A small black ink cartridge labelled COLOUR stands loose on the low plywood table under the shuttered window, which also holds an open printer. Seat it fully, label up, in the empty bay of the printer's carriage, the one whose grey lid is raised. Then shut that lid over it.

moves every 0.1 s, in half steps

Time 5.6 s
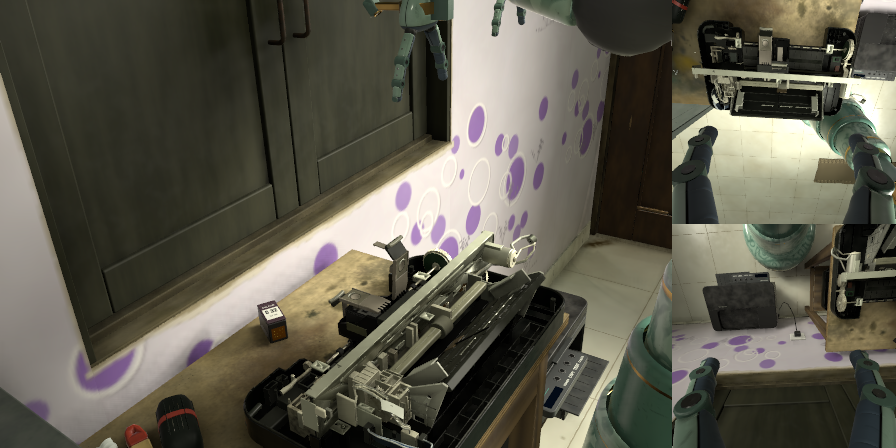C526 R564545503500600500439500420083t500451596i500549597e614511541 L521545425500600500561500580083t500550596i500451597e556519375

R503498501 L503498501t500499500i500501500
L499502506498506501500t500490500i500512500
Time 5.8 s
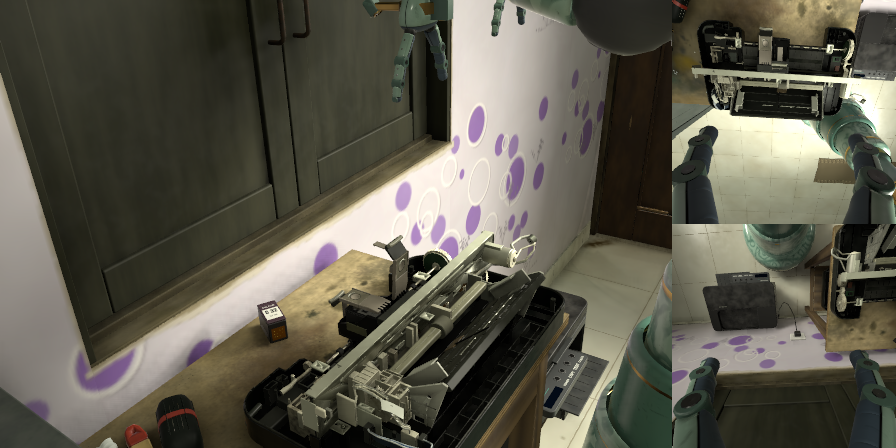C526 R564545503500600500439500420083t500451596i500549597e614511541 L521545425500600500561500579083t500549596i500452597e556519375

L490510514496516505500t500489502i500509503
L481520522494524506500t500482503i500528503
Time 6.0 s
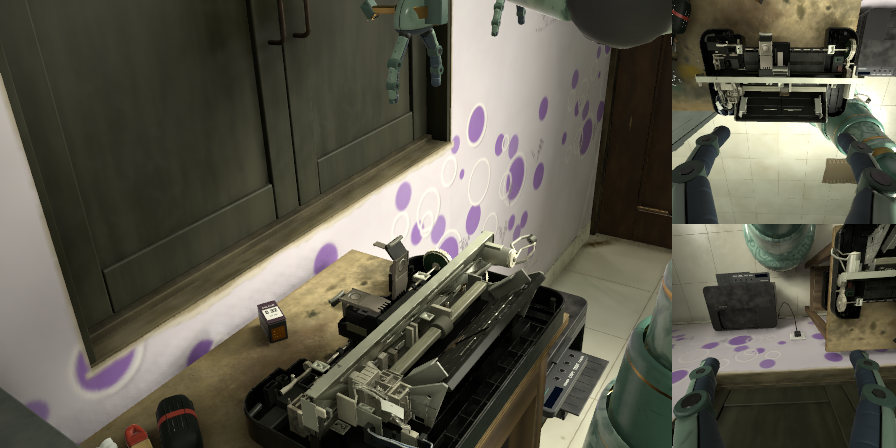C526 R564545503500600500439500420083t500451596i500549597e614511541 L519547427498600498567503574070t500540598i500459598e555517376

L476526528493530507500t500499499i500502499
L472528530491534508500i500497497
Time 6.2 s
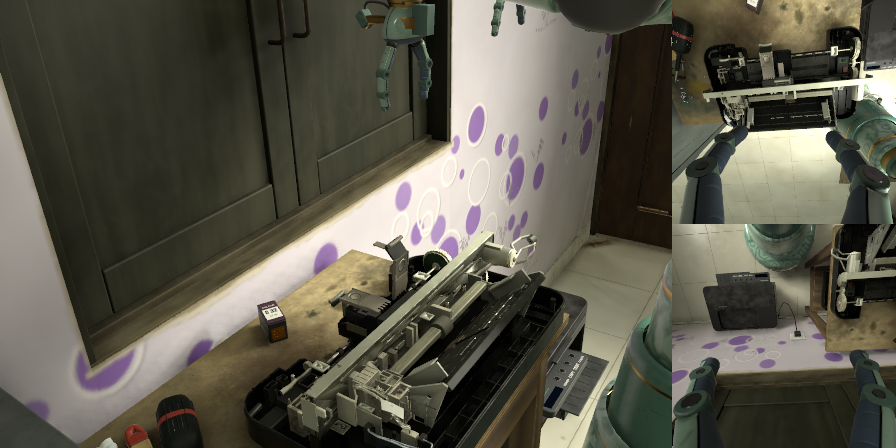C526 R564545503500600500439500420083t500451596i500549597e614511541 L516550430495600496575507566057t500536598i500469599e553515379

L471528532491534508500t500505498i500492497e475486535
L471528532493534507500t500499499e475496535
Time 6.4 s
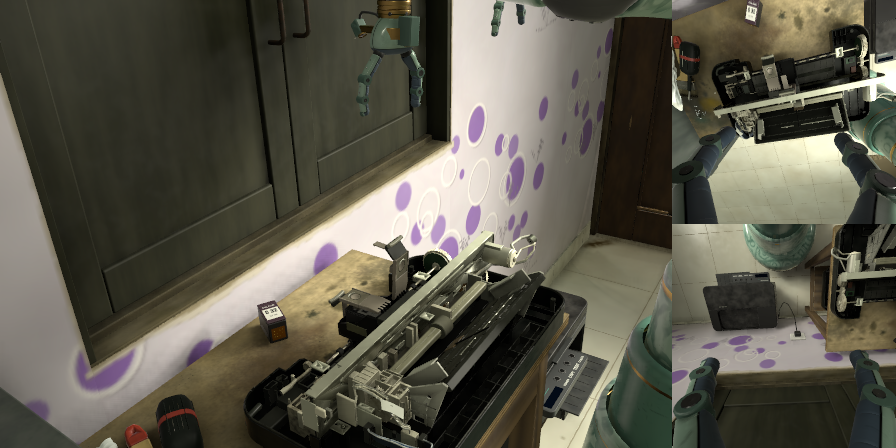C526 R564545503500600500439500420083t500451596i500549597e614511541 L512554433492599493583511555067t500540597i500462597e551514382

L471528532493536507500t500483500i500525498e475498538
L472528530491536508500t500496500i500503500
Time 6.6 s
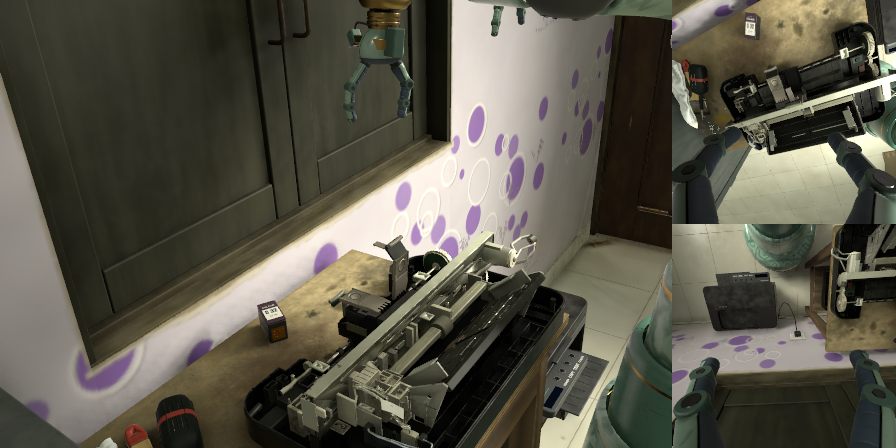C526 R564545503500600500439500420083t500451596i500549597e614511541 L508557437488599492589515543049t500531597i500472598e548514386

L472528530491534508500t500502499i500497499
R504500499 L472528530494534509500t500508499
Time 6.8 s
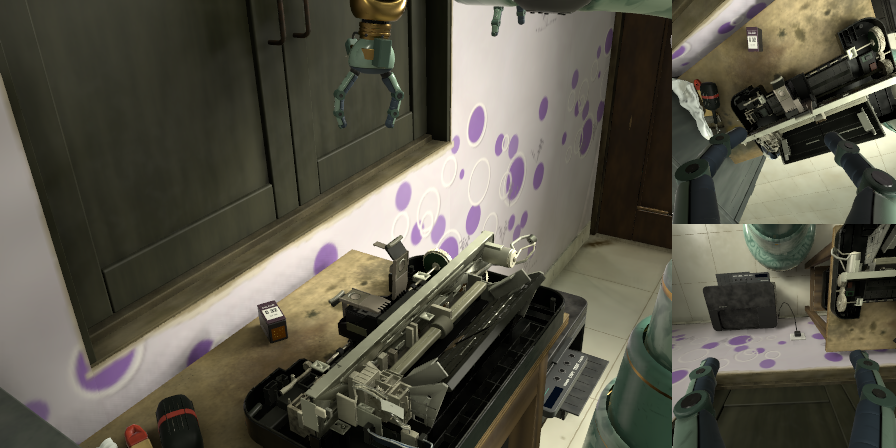C526 R564545503500600500439500420083t500451596i500549597e614511541 L505560440484598490593519531056t500535597i500468597e546513390

L472528530494534509500
L474524527493530507500
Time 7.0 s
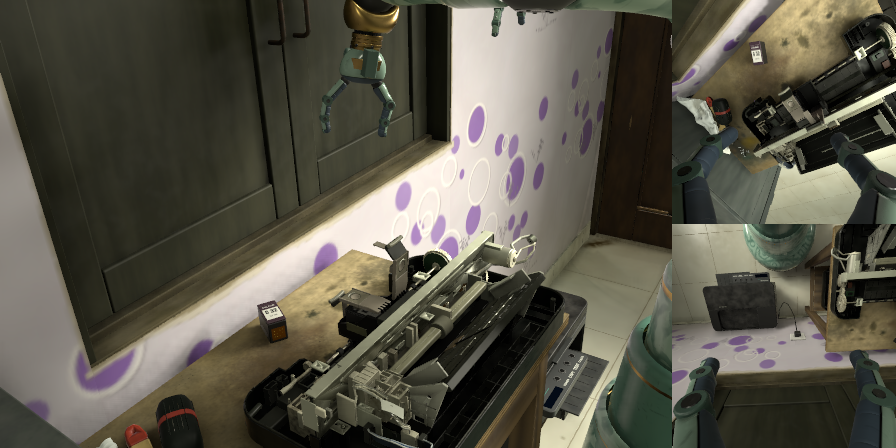C526 R564545503500600500439500420083t500451596i500549597e614511541 L501563444479597490596522518063t500537596i500464597e544513394

L479520523493526507500
L487512516496518505500
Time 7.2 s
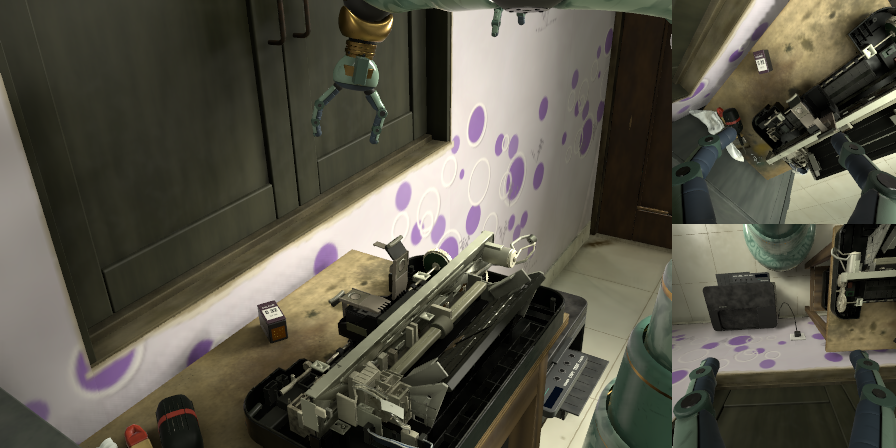C526 R564545503500600500439500420083t500451596i500549597e614511541 L499566446476597490597525509063t500537596i500463597e543513397

hold
hold
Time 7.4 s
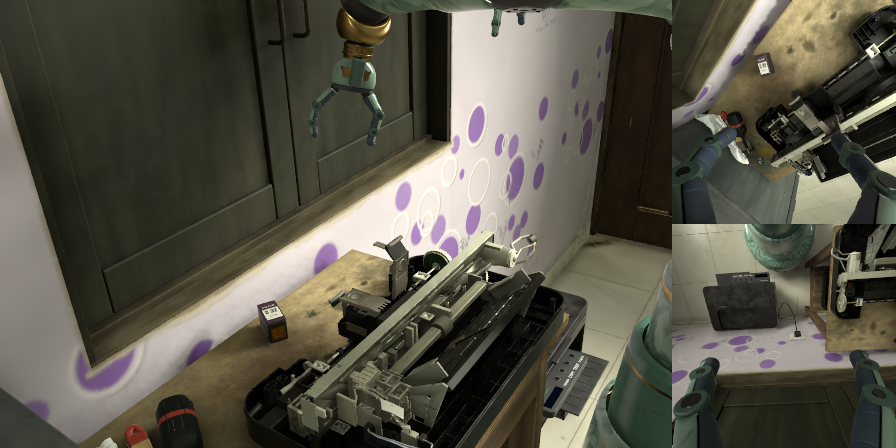C526 R564545503500600500439500420083t500451596i500549597e614511541 L498566446476597490597525507064t500537596i500463597e543513398

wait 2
L504498499
L507496500
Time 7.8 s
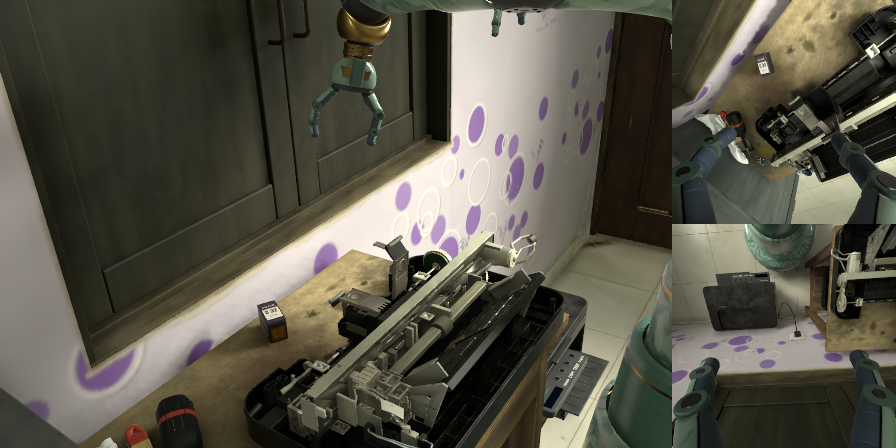C526 R564545503500600500439500420083t500451596i500549597e614511541 L498566446476597490597525507064t500537596i500463597e543513398

hold
hold
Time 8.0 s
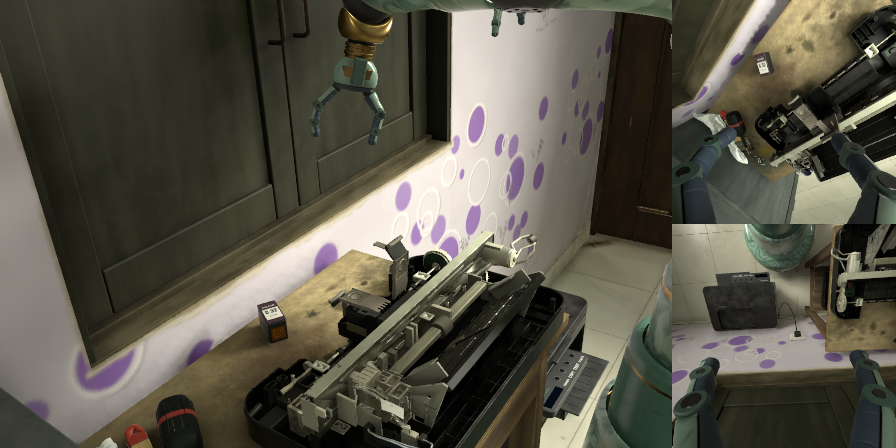C526 R564545503500600500439500420083t500451596i500549597e614511541 L499566446476597490597525507064t500537596i500463597e543513397

hold
R503502501e494514499 L503502501
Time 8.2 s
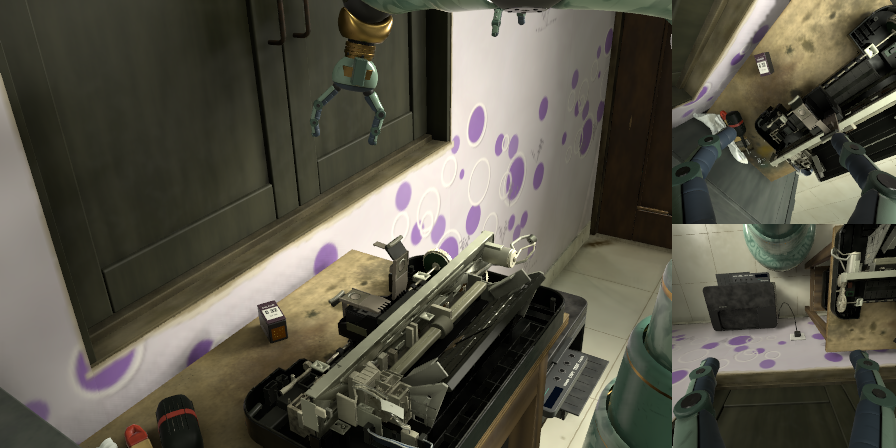C526 R564545503500600500439500420083t500450596i500549597e614511541 L499566446476597490597525507064t500537596i500463597e543513397

R503514501e491540501 L503514501e496538501
R503532501e489566502 L503530501e493574497
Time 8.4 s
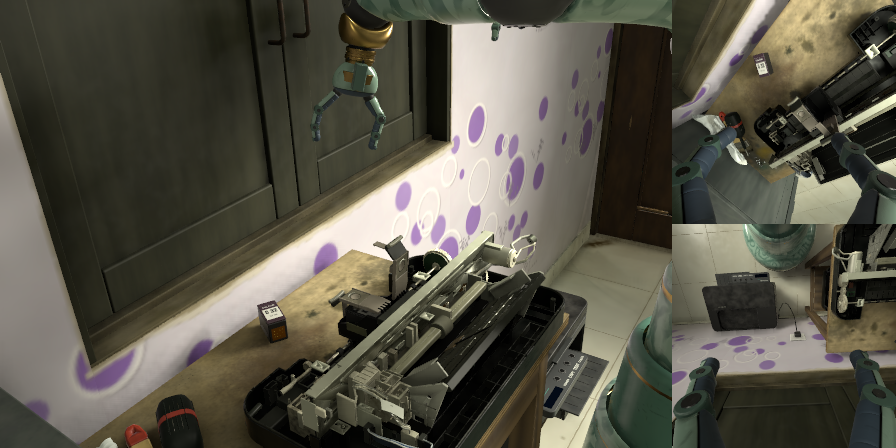C526 R564548503500600500439500420083t500450596i500549597e613514541 L499568446476597490597525507064t500537596i500463597e542517397

R503544501e488580503 L503544501e493588497
R503552501e488584503 L503552501e493588500
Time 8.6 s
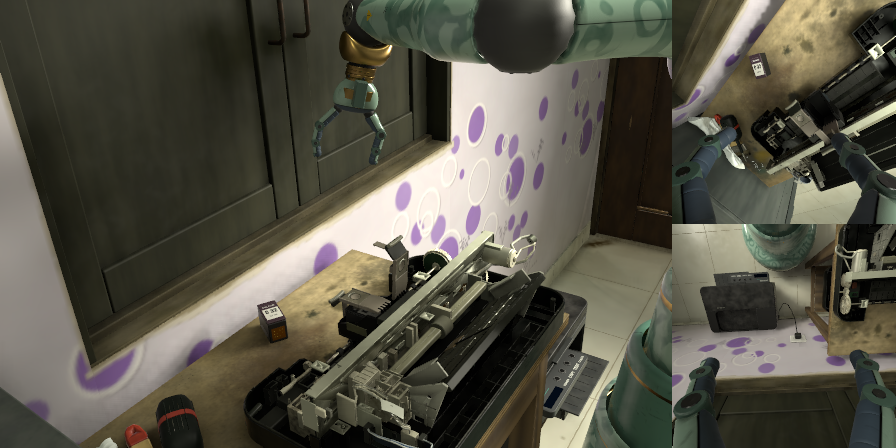C526 R564553503500600500439500420083t500450596i500549597e612523541 L499574446476597490597525507064t500537596i500463597e542526396

R504554502e489580502 L504554499e494584502
R506548501e491572501 L504548499e495576503
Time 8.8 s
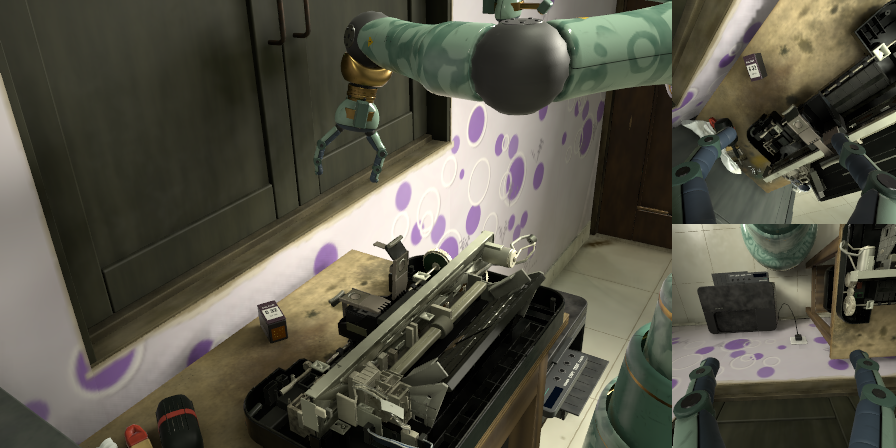C526 R564560503500600500439500420083t500450596i500549597e611532541 L499580446476597490597525507064t500537596i500463597e542536396

R504544499e490566499 L503542501500500500500e496572505
R503538498e489560498 L503536501e496566505
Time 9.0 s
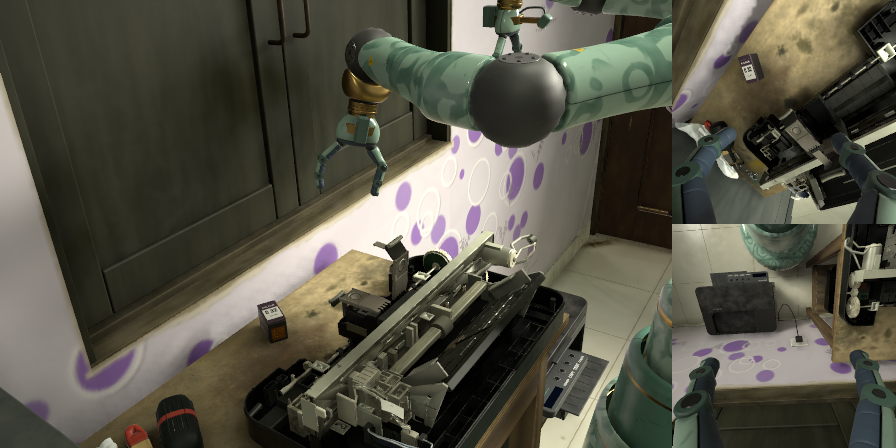C526 R564565503500600500439500420083t500450596i500549597e610539542 L499585446476597490597525507064t500537596i500463597e541543396

R504530499e489554498 L504528499e496564505
R504518499e491544497 L504516499e497556507
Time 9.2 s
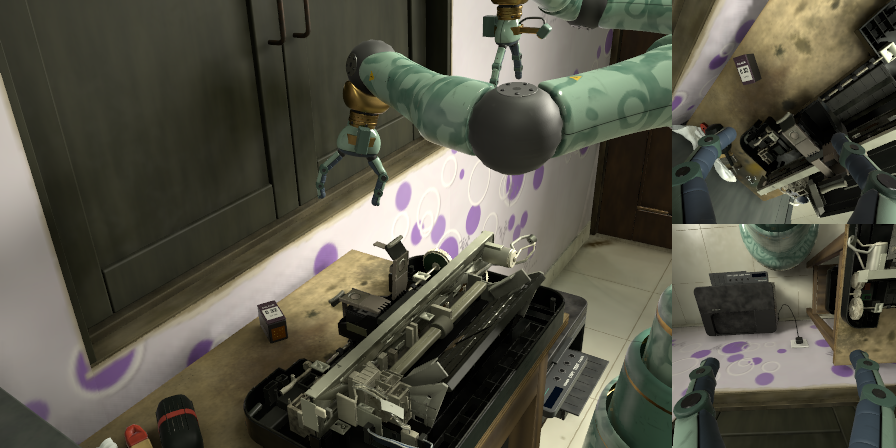C526 R564568503500600500440500420083t500450596i500549597e609545541 L499588446476597490597525507064t500537596i500463597e541550396

R503504501e492522496 Le499536506
hold
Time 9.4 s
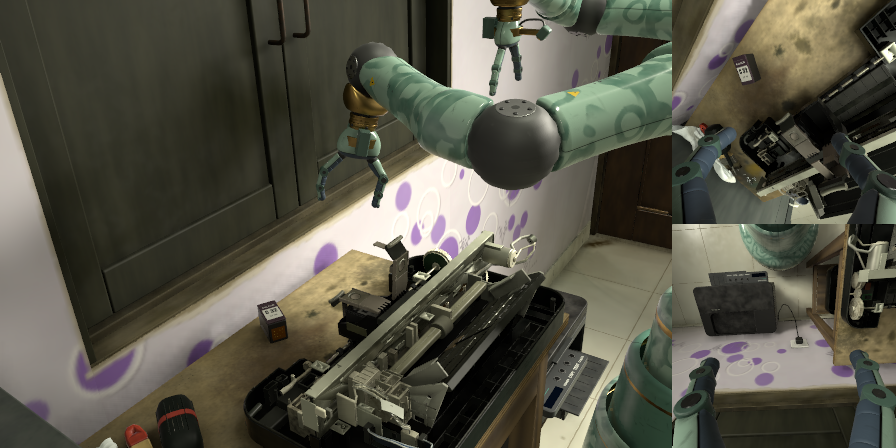C526 R564568503500600500439500420083t500450596i500549597e608548541 L499588446476597490597525507064t500537596i500463597e541555396

hold
hold
hold
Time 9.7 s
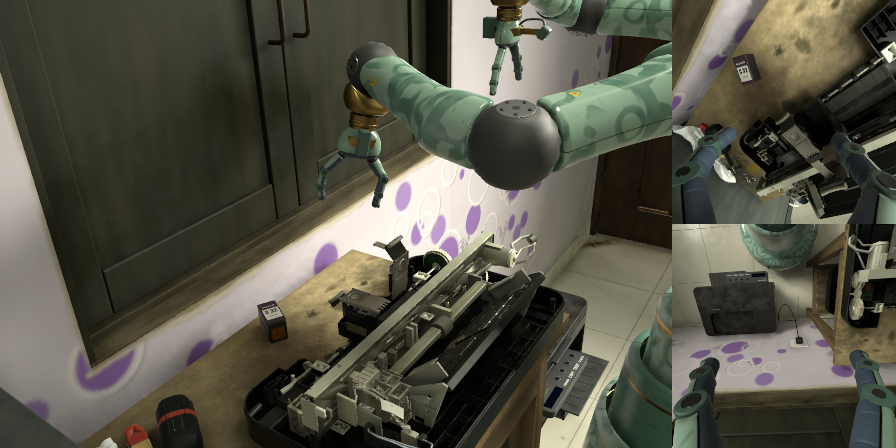C526 R564568503500600500439500420083t500450596i500549597e608548541 L499588446476597490597525507064t500537596i500463597e541555396

L493508500494510502500
L486520500491520504500
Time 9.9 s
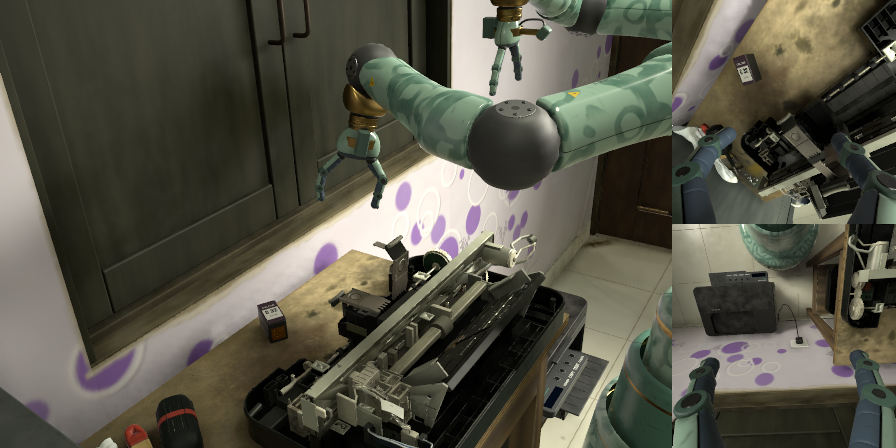C526 R564568503500600500439500420083t500450596i500549597e608548541 L498589446475596489597525504064t500537596i500463597e541555397

L478528500488526503500
L476532499484530506500
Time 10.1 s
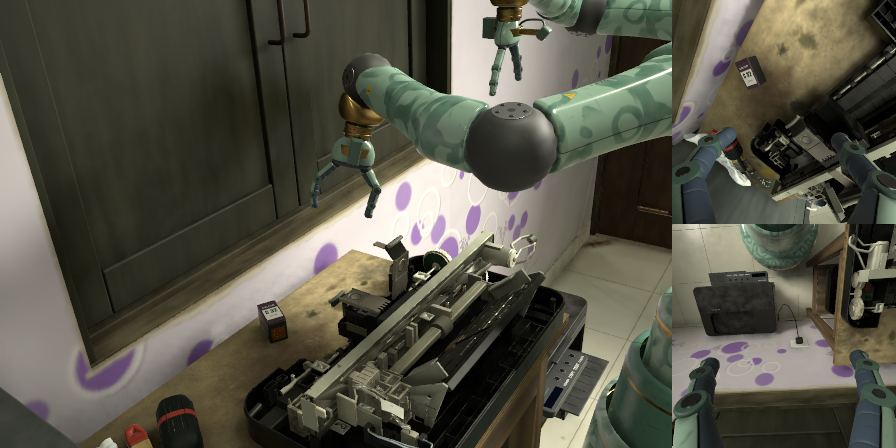C526 R564568503500600500439500420083t500450596i500549597e608548541 L495592446473595487596526494064t500537596i500463597e541556398

L474534500484532506500
L473536499483532504500
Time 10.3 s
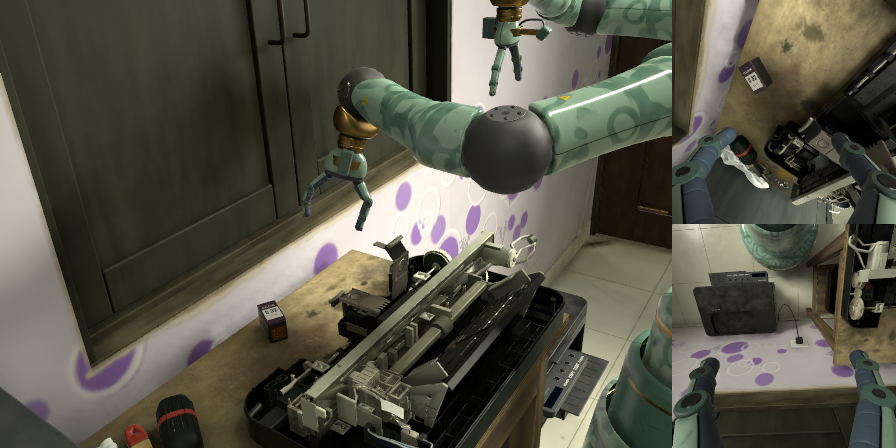C526 R564568503500600500439500420083t500450596i500549597e608548541 L492596446469594485594527480064t500537596i500463597e540557399

L473536499482532505500
L473534499482532505500
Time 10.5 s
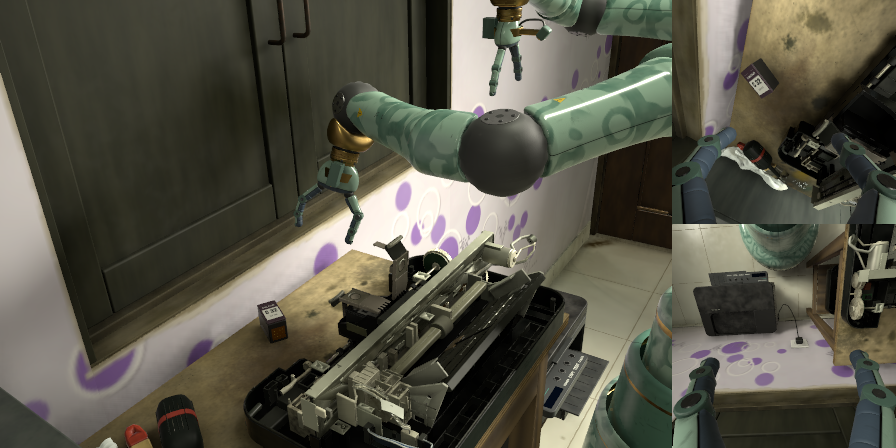C526 R564568503500600500439500420083t500450596i500549597e608548541 L489600446466592482590527467064t500537596i500463597e540559401

L474534500483532504500
L474534498483532504500
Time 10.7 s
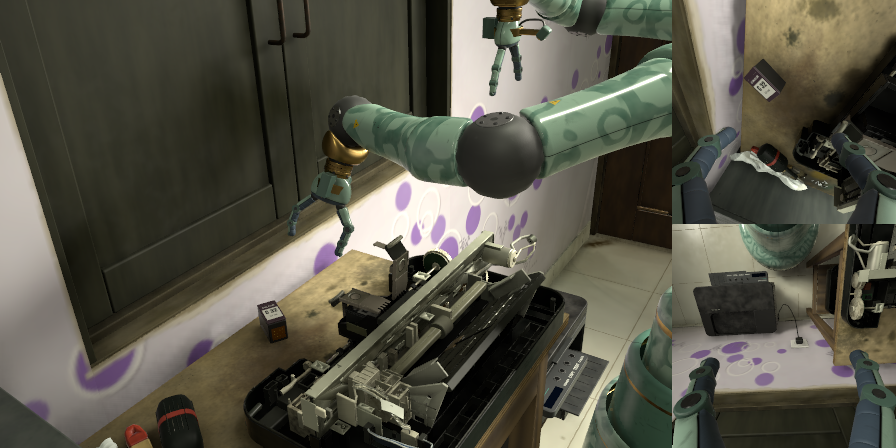C526 R564568503500600500439500420083t500450596i500549597e608548541 L485604446463591481585526454064t500537596i500463597e539560403

L474534498482532505500
L473534499482532505500
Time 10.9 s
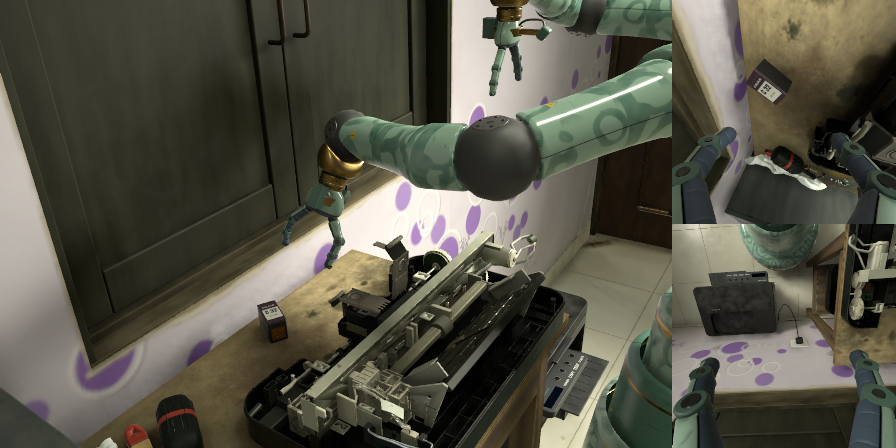C526 R564568503500600500439500420083t500450596i500549597e608548541 L482608445459589479579523443064t500537596i500463597e539561405

L474534500481530503500
L474534498481530503500
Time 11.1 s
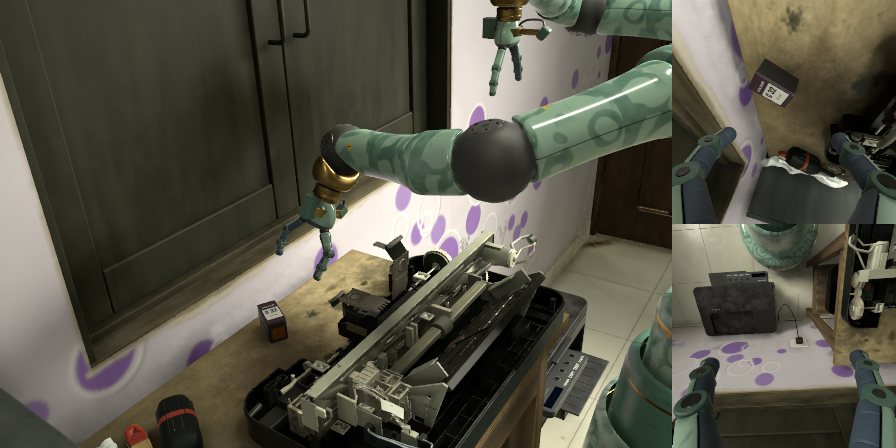C526 R564568503500600500439500420083t500450596i500549597e608548541 L479612445455587478571520432064t500537596i500463597e539563407

L473534499481530503500
L473534499481530503500
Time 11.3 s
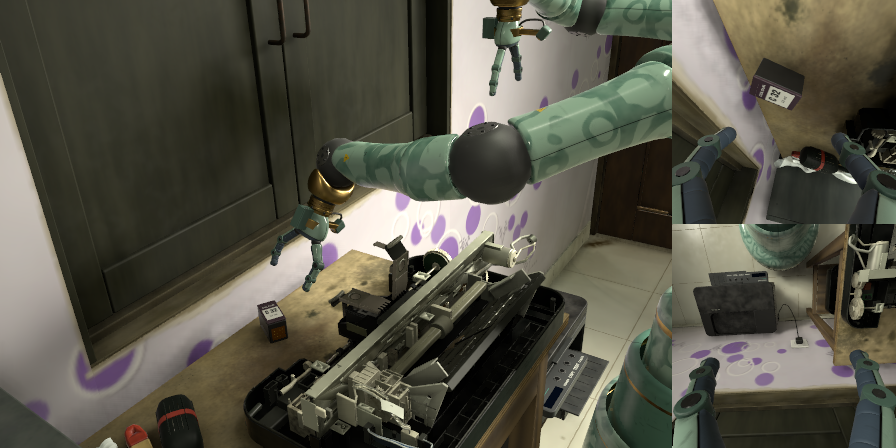C526 R564568503500600500439500420083t500450596i500549597e608548541 L475616445452584477562515423064t500537596i500463597e538564410

L474534500481530503500
L476534499479530502500
